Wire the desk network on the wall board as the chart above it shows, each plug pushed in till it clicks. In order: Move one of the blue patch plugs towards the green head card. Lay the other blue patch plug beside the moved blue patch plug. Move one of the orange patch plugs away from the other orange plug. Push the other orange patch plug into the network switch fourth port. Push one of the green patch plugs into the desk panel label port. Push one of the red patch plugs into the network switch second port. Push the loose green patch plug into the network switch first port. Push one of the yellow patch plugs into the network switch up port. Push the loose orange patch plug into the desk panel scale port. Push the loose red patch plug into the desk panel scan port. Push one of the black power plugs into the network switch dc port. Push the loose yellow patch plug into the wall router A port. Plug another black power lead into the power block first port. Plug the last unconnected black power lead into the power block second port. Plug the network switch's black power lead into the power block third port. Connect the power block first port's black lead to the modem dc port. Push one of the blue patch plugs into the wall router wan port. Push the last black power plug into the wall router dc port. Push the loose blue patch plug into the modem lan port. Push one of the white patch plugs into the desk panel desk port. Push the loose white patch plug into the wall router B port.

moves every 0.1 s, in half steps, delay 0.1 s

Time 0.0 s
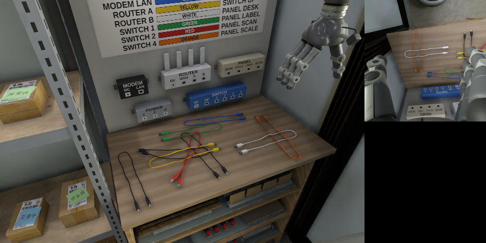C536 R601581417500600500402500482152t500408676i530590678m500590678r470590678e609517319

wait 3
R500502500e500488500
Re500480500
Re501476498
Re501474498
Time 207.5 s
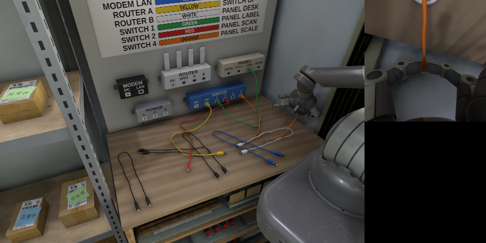C536 R642665485528589537432491573007t500481657i530624658m500512660r470627655e664569377

R487468502500492500500
R478444504500488500500
R469424507500484500500e497454495
R462408509500478500500e499454491
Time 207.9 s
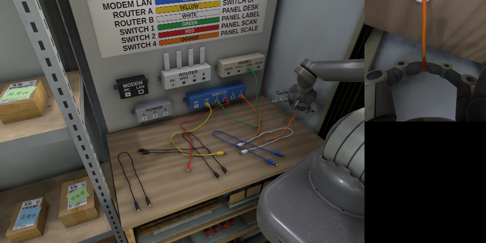C536 R638655486525589539427491568007t500481657i530624658m500512660r470626655e664564377

R460402508498476499500e497450491
R455402509499474497500e491446495
R446410512501470498500e488452498
R432428516500464500500e489468503
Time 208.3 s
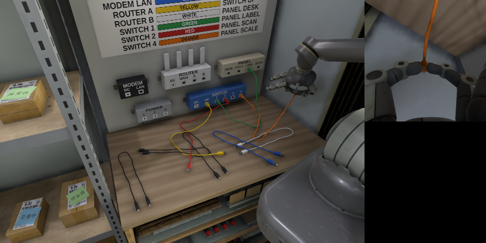C536 R628634488518588543415493552007t500481657i530624658m500512660r470626655e663552375

R419446519500456500500e488482511
R407464521501448498500e485496521
R397476522501442498500e483506526
R392486523503442499500e482514532
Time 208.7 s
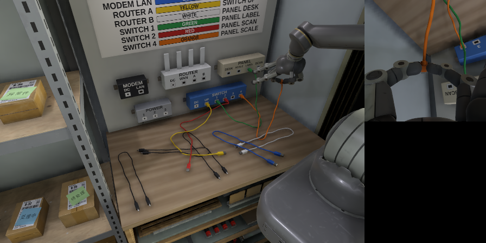C536 R608623493503588547402494518007t500481657i530624657m500512660r470626655e660547377

R394488525503442499500e477520539
R400496525503444499500e474524542
R409502528502450501500e472526542
R425506537502464501500e465524546
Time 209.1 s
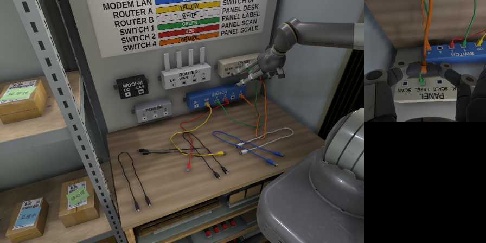C536 R585621498484588545404496474007t500481657i530624657m500512660r470626655e655551386

R445510543502476501500e463526545
R462510547502488501500e465522539
R476508543e466514534
R485506533e476512522
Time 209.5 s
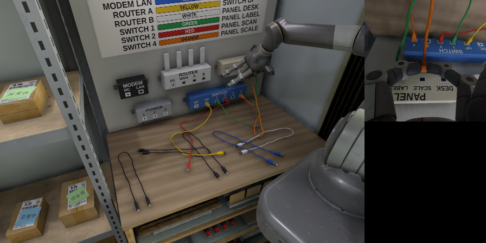C536 R573623508477587542409496459007t500481657i530624657m500512660r470626655e646556396

R493504521
R499500510
hold
hold
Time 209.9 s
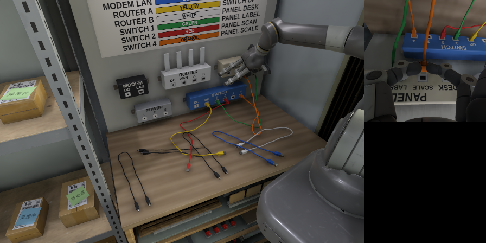C536 R572624512477587543409496459007t500481657i530624657m500512660r470626655e642557400

R500500500
R499500502
R496494507498502499500
R492488512498506499500
R493492517498506499500
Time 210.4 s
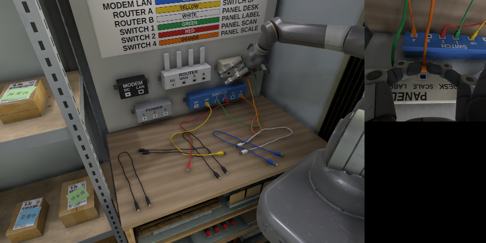C536 R571623513477588543408496461007t500481657i530624657m500512660r470626655e641557401

R493496515
R496498511
R497498510
R495500509
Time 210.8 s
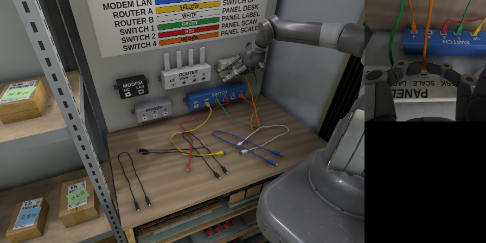C536 R570623516478588542407495462007t500481657i530624657m500512660r470626655e638556403

R495500509502500501500
R497496510513500504500
R496492511521500507500
R496496513515500507500
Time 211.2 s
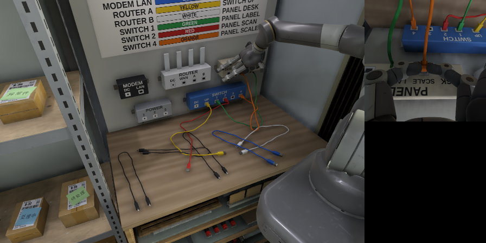C536 R569622517477585548407496462007t500481657i530624657m500512660r470626655e639557403

R496500511
R497502510502500501500
hold
hold
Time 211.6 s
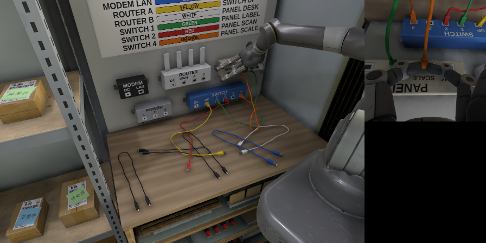C536 R569621519475582552408496462007t500482657i530625657m500512659r470626655e641558401

hold
hold
hold
hold
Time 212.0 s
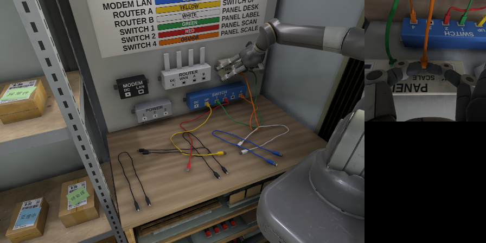C536 R569621519475582552408496462007t500482657i530625657m500512659r470626655e641558401

hold
hold
R495504509
R493506515
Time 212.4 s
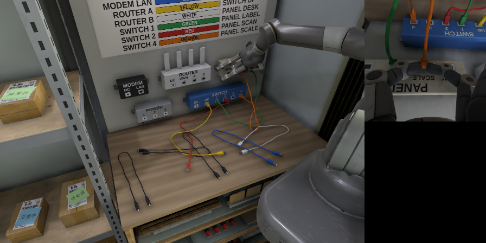C536 R569621519475582552408496462007t500482657i530625657m500512659r470626655e641558401

R492506518e488514511
R492506518
R494504513
R498500508
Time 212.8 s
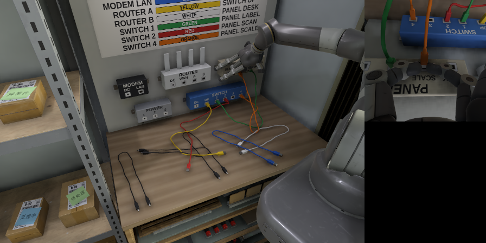C536 R568622521475582551408496462007t500482657i530625657m500512660r470627654e639560403

R497502510r500499500
R498502508r500501499
R501502496r500500499
R504500487
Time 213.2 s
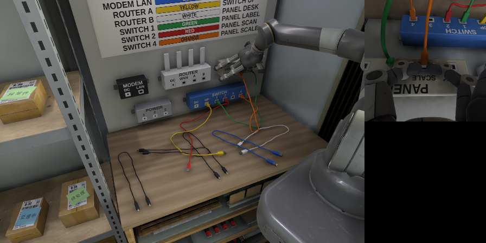C536 R568622521475582552408496462007t500482657i530625657m500512660r470628654e639560403

R505500485r500499501
hold
R500500500
Rr500499501
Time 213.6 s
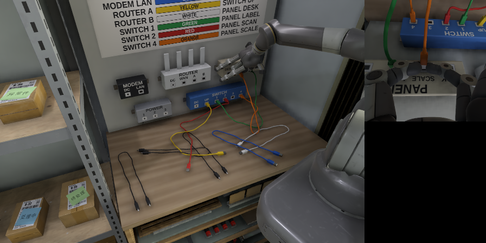C536 R568622519475582552408496462007t500481658i530625657m500511659r470627654e641559402

hold
hold
Rt500504498i500501499m500494497
R498500499t500499500i500501500m500500501r500501499
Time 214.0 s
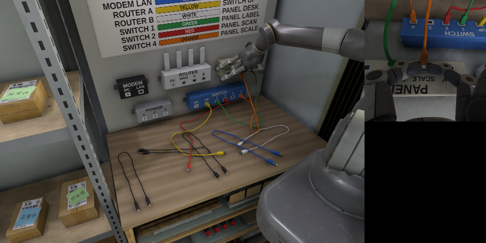C536 R568622519475582552408496462007t500481658i530625657m500511659r470626655e641559402

Rt500498500m500502500
Rt500497500m500503500
R502500494500498500500t500494500i500501500m500508500r500500501
R507502485t500494500r500499501
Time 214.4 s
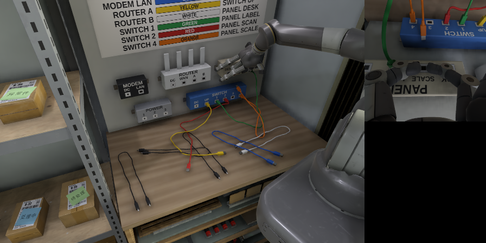C536 R568622519475582552408496462010t500480658i530625657m500513660r470627654e640559402

R510504480500498500500m500506500r500498502
R513506479501498498500
R509504486
R502502494500498500500t500502500
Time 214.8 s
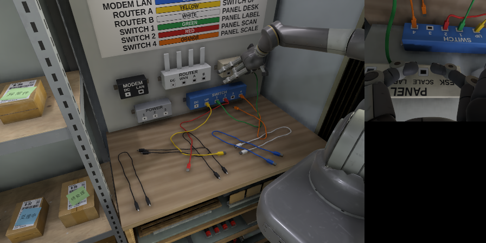C536 R570623515475582552408497460022t500475657i530624658m500520660r470623658e644559399

hold
Rt500503500
Rt500501500r500501499
Rt500505500m500495500
hold
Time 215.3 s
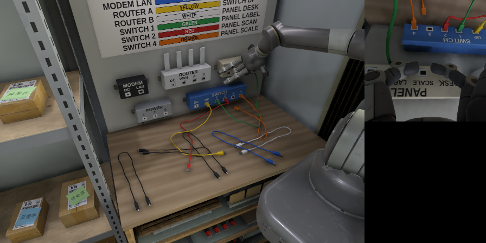C536 R570623515475582551408497460020t500477657i530624658m500520660r470623658e644559398

Rr500502498
Rt500503500m500495500
Rt500503500m500495500
Rt500503500m500495500
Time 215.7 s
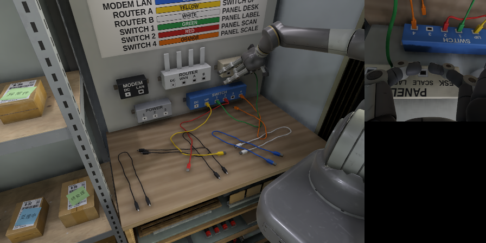C536 R570623515475582551408497460011t500481657i530624658m500515660r470622659e644559398

Rt500504500m500495500
Rt500504500m500495500
Rt500504500
Rt500504500
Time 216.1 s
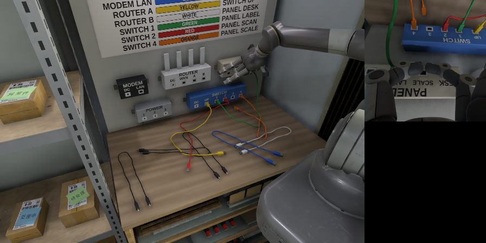C536 R570623515475582551408497460001t500485658i530624658m500509660r470622660e644559398

Rt500504500
Rt500505500
Rt500501499i500499500m500496498r500502498
Rt500501499i500497503r500499501
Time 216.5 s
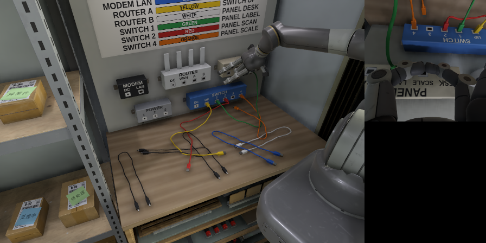C536 R570623515475582551408497460000t500488658i530624658m500508661r470622660e644559398

Ri500496503r500497502
Ri500497502r500497502
Ri500498502r500498502
Ri500494504r500494504
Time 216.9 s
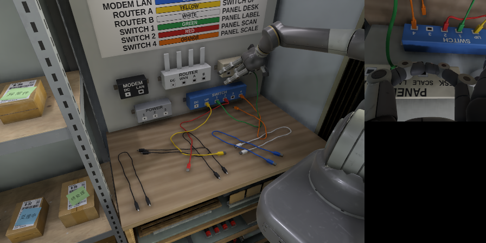C536 R570623515475582551408497460000t500488658i530618662m500507660r470618662e644559398

hold
Ri500496503r500496503
Ri500497502r500497502
hold
Rm500497498
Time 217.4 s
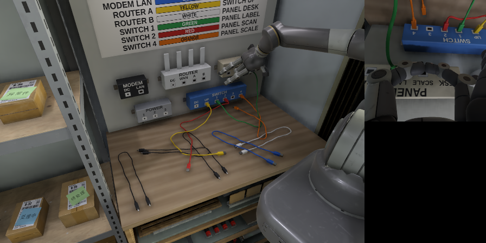C536 R570623515475582551408497460000t500488658i530612667m500507660r470612667e644559398

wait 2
Ri500509493r500509493
Ri500515488r500515488
Rm500496498
Ri500509493
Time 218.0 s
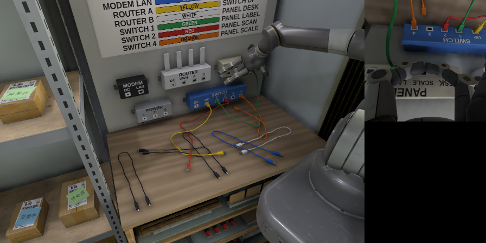C536 R570623515475582551408497460000t500488658i530621660m500507660r470621660e644559398

Rr500503497
Ri500501499
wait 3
R499500504
R497500510e494506506
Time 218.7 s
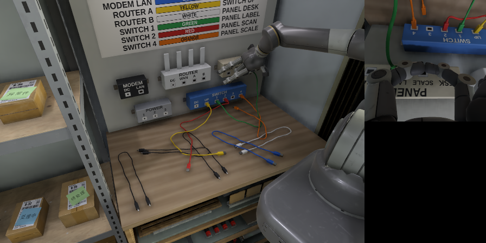C536 R570623515475582551408497460000t500488658i530626655m500507660r470626655e644559398

R495500511e494510506
R495498511
R495498509
R496498507
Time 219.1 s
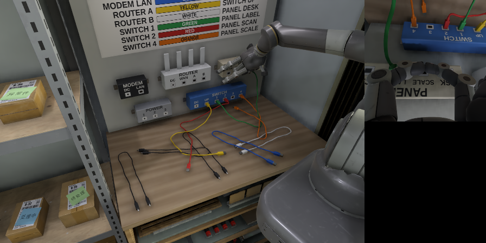C536 R570623517475582551408497460000t500488658i530626655m500507660r470626655e643560400

R496500505
R498500506
R499502502
R501502498
